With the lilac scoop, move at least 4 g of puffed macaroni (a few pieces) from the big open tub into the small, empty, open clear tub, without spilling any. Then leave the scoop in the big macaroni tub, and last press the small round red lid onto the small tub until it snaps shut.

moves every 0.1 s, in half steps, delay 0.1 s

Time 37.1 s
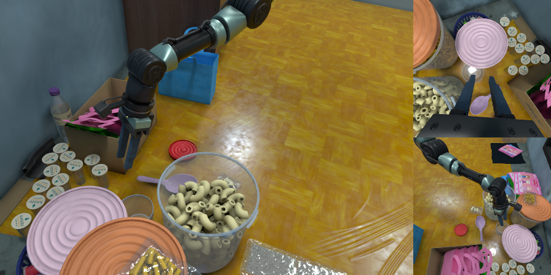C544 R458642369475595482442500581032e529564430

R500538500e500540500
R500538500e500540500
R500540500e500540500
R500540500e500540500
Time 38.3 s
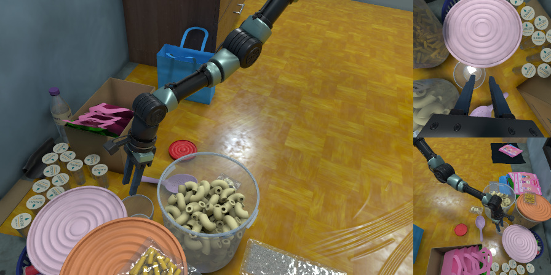C544 R458669369475595482442500581032e529591430

R500520500e502532502
R500512500e500516502
Re500504500
hold
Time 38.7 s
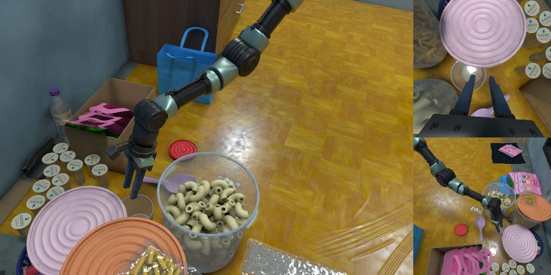C544 R458672370475595482442500581032e530598430

hold
R500502500
R494506500498500502500
R490514500496500504500
R490524502
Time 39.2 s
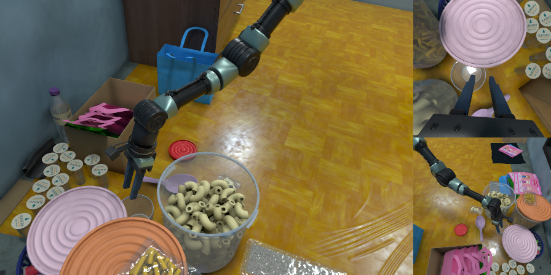C544 R458673369474595482442500581032e530597430

R492530500498500502500
R496532500
R500534500
R500528498
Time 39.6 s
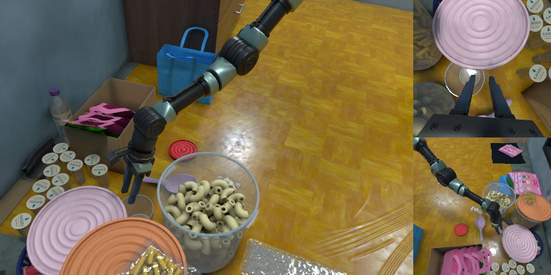C544 R456678370473594480442500581032e528596429

R500520498
R500510500
hold
hold
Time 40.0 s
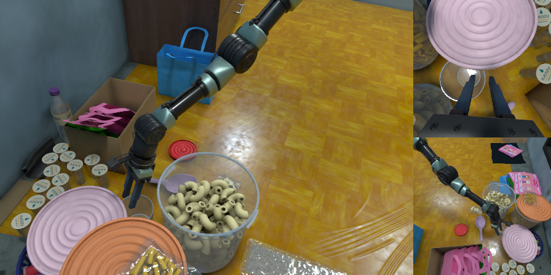C544 R456683369473594480442500581032e526593426

hold
R500502500500500500496
hold
R500500500500500500496
hold
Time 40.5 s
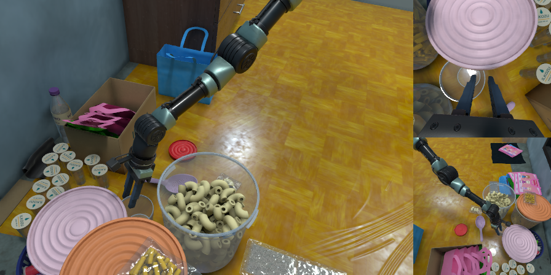C544 R456684369473594480442500581028e526593426

R500500502500500500496
hold
R500500500500500500496
hold
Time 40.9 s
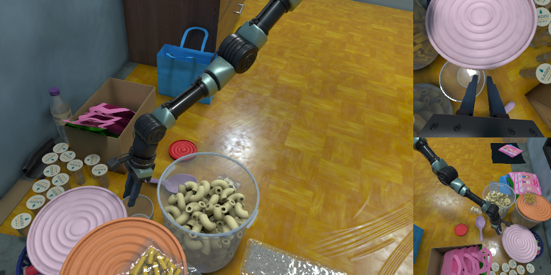C544 R456684370473594480442500581020e526593427

R500500498500500500496
hold
R500500500500500500497
hold
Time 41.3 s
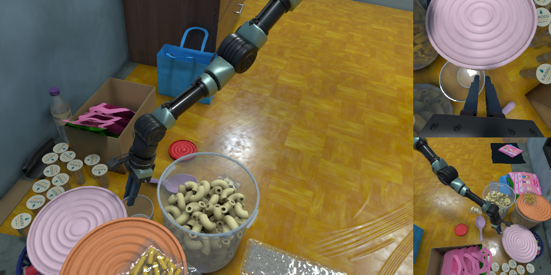C544 R456684369473594480442500581012e526593426

R500500502500500500497
hold
R500500500
hold
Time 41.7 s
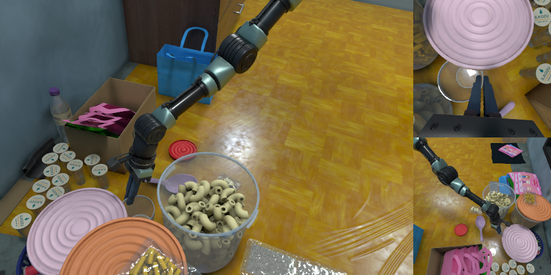C544 R456684370473594480442500581005e526593427

hold
hold
R504500502
R508500508
R511500517
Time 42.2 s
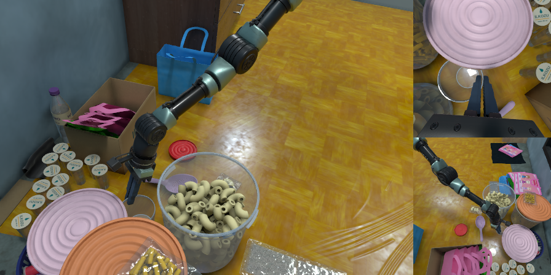C544 R457683370473594480442500581004e527594427

R515500521
R515502523
R517502525e518526535
R519500525e518524535
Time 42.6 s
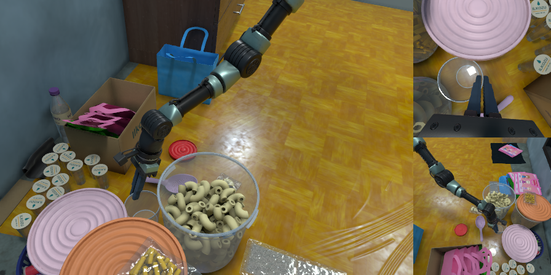C544 R460684375473594480442500581004e532600433

R517500521e519520527
R511500515e515514519
R508500510e509508512
hold
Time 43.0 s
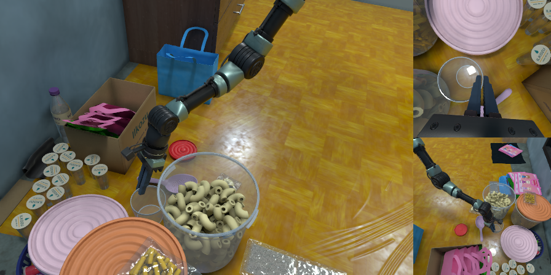C544 R463684379473594480442500581004e535605439

R500500502
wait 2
R494500500
R488500499
hold
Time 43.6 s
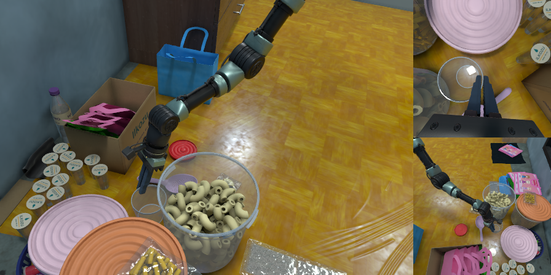C544 R463684379473594480442500581004e536605440

hold
hold
R500500500500500500524
hold
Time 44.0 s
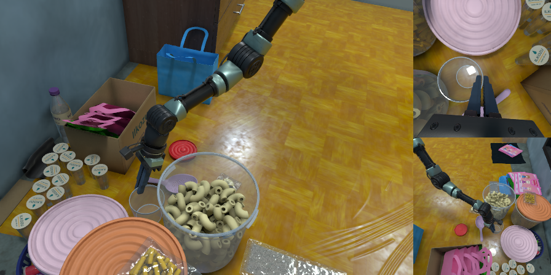C544 R462684379473594480442500581004e535604440

hold
hold
hold
hold
R500488502500500500516
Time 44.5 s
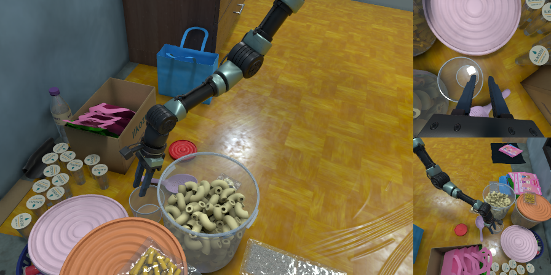C544 R462683379473594480442500581028e535604440

R500474502500502500500
R502462502500504498500
R504458506500508496500
R509470516502522492500
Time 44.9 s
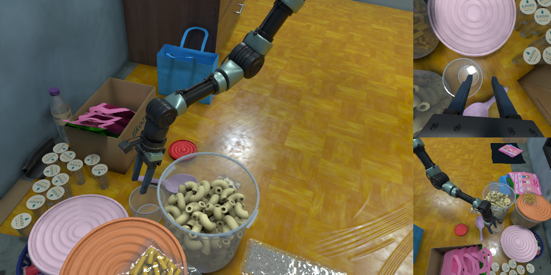C544 R462677380473594480444501583044e536605441

R517490527505536484500
R523502531505546480500
R524504533505550480500
R524506535503550480500
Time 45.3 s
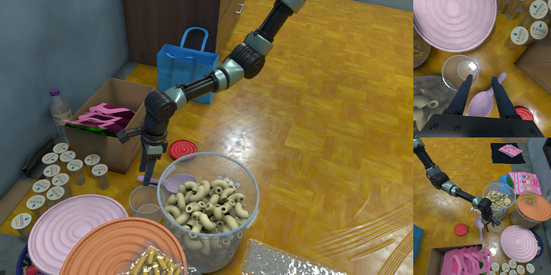C544 R466675386480597490470504595044e536605441

R524508535503548480500
R526520535505544480500
R524532533505538482500
R523544531503530488500
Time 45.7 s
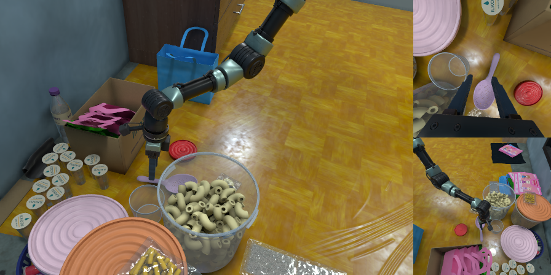C544 R472678394493600498506503600044e536605440

R523554529502522492500
R519550527502516492500
R513534519500512494500
R506516508
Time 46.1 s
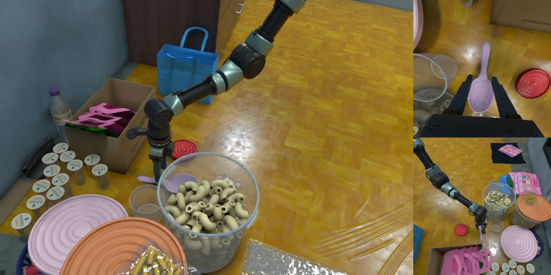C544 R476689400500600500522500597044e536606441

R502506504500502500500
hold
hold
R492508500502500500489
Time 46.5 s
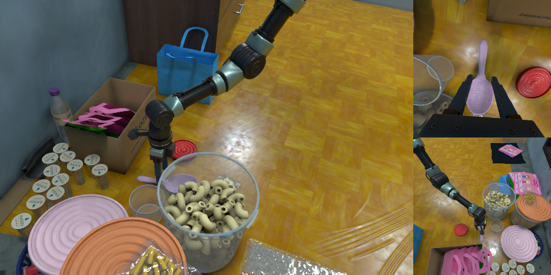C544 R477690401500600500524500597044e537606441

R484518499
R486530499
R492536500
R498534498
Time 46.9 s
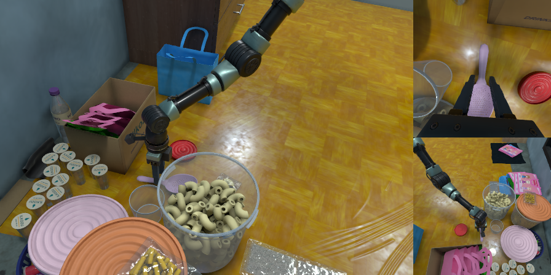C544 R474695401500600501524499597033e533603439

R498526498
R500514500
hold
hold
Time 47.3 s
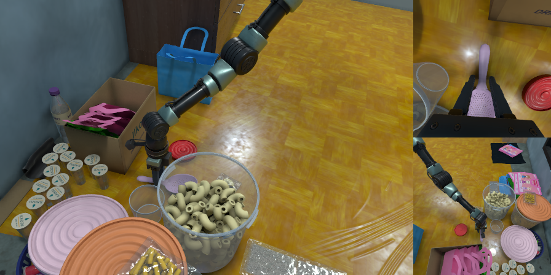C544 R474700400500600501524499597033e529600436

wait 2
R500504500
R500508502
R500508500
R500508500
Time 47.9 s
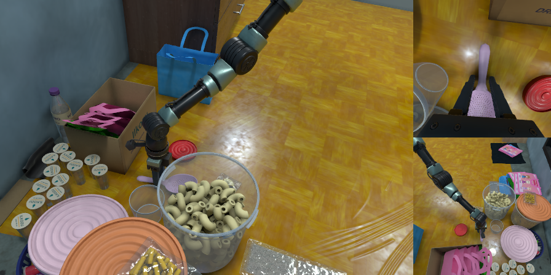C544 R474701401500600501524499597033e529599436

R500508500
R500508502498502500500
R500500500500500500500
hold
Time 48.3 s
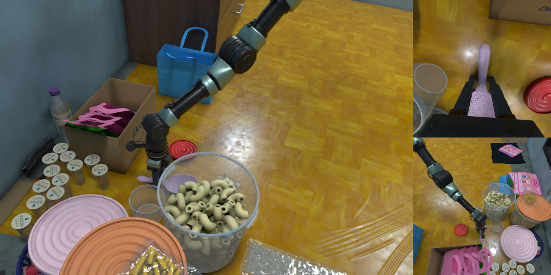C544 R474702400500600500525500597033e528598435

hold
hold
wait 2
R500500502498502500467
hold
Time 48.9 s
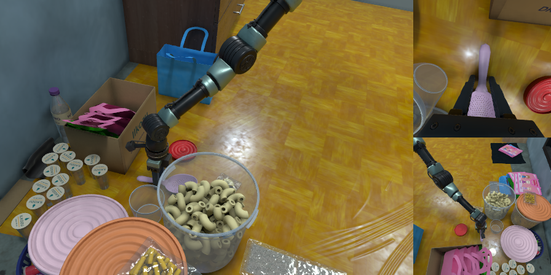C544 R474702400500600500524499597033e528598435

R502498500500502502500
hold
R500500500500500500500
hold
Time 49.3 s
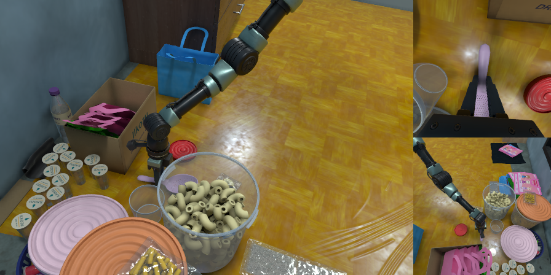C544 R474701401499600500526500597018e530600436

hold
hold
R500486500
R500468500
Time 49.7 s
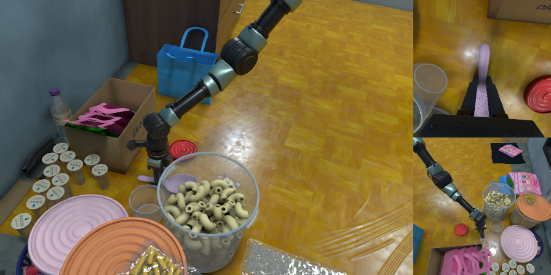C544 R474701401500600500526500597018e529600436

R500448500500500498500
R500430500
R502418500500498496500
R504412498500498494500
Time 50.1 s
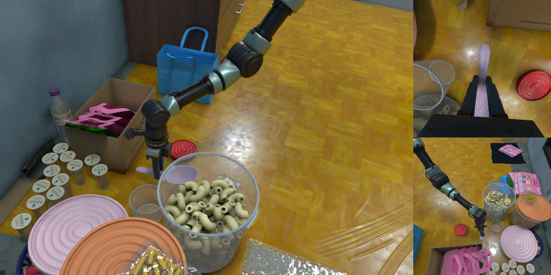C544 R474688400500600499525501597018e534604441

R504400494500498494500
R506392490498496494500
R507388488498496492500
R506392490500496492500
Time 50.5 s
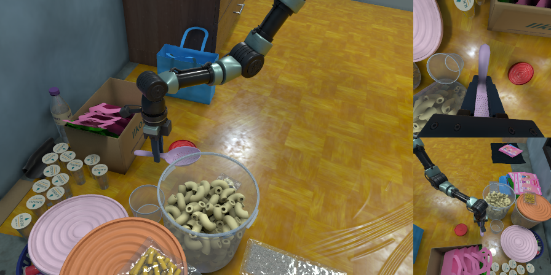C544 R475665399504600498523501597018e536606442

R506422492
R504456492500498496500
R504472492
R502472494500500498500
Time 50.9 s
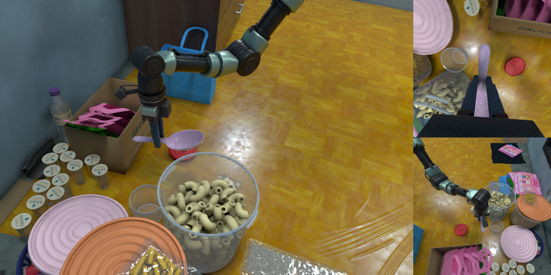C544 R476650397507600498521500598018e532603441

R504472494500500498500
R501468488498498498500e482490505
R501470488e463482530
R513470481500500496500e458476532
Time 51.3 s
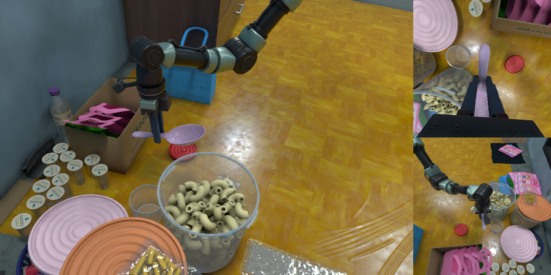C544 R477644396508600498521500598018e530602441

R530466455498498492500e459470510
R541468430498496492500e465468486
R548478418498496492500e478472465
R548484414498496492500
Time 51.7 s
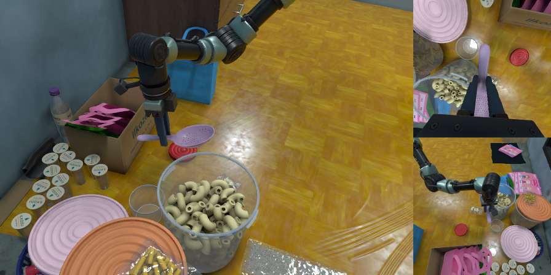C544 R484637384512599498519500598018e521595443

R546488416498496494500
R542496424498498496500
R535506438
R524510453498500498500
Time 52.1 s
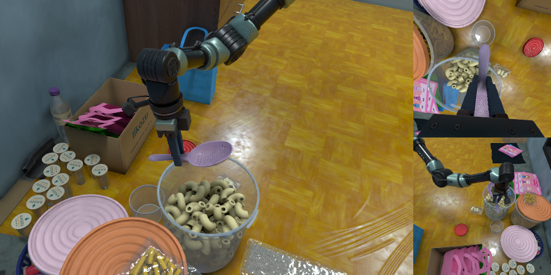C544 R494635366517599498516499599018e520590432

R515510469
R509506482
hold
hold
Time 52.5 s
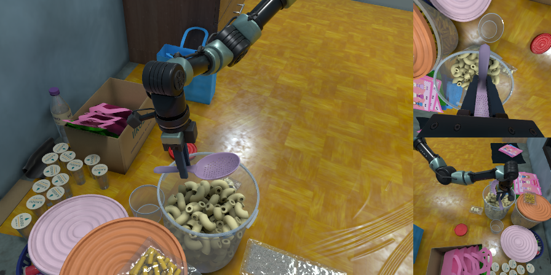C544 R497637360518598497516500599018e521588427

R500500500500500500507
R500506500
R500512500
R500518500500500500507
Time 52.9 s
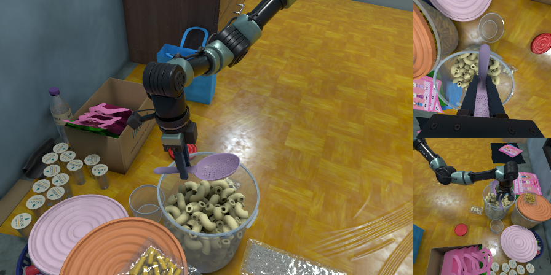C544 R497638360518598497516500599018e521588427

R500522500
R500526502
R500526502500500502507
R500520500
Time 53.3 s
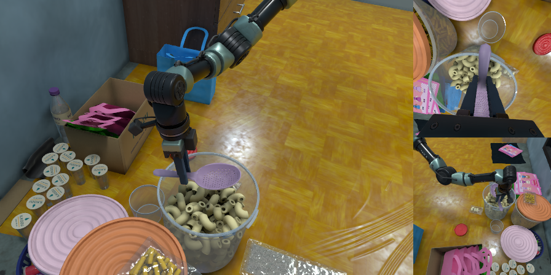C544 R497643360517598497516500599019e522590427

R500516500
hold
R502502500498500498500
hold
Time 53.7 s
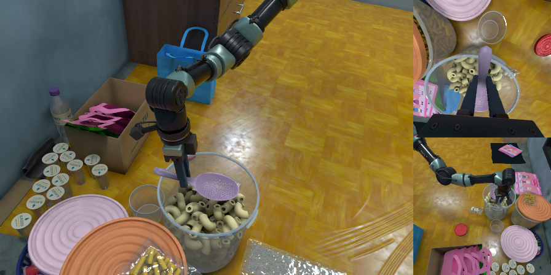C544 R497645360516599497516500599019e523590427

R500500500
R500498500500500500504
R502488500
R506476498
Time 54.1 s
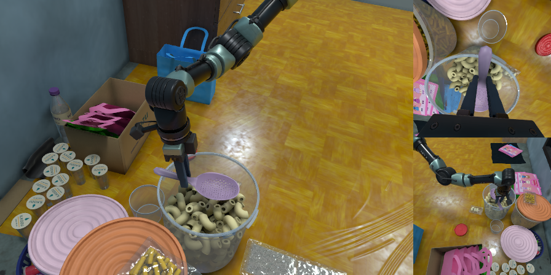C544 R497645360517598497516501599018e523591428

R506464496502500506500
R506460494503500512500
R500468492505500522500
R494476492505500530500
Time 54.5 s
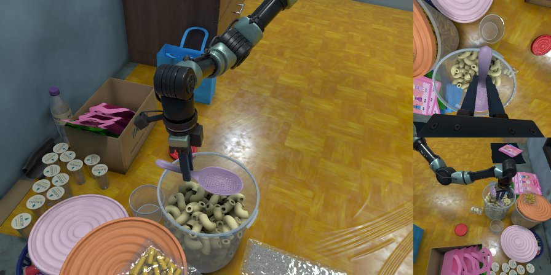C544 R498637359510599498517500599018e523590427

R492480492507500532500
R490480494506500534500
R490480492506500534500
R490480492506500534500
